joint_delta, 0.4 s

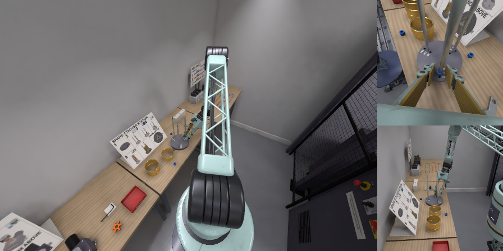R joints 64 69 98 48 46 15, 484 -518 55, 34 51 -78, 83 -56 0, 37. Torso joints 354. Camera 25 141 987, 39 -60 -70, -84 -54 0

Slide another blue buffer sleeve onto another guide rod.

R519494476460523525500
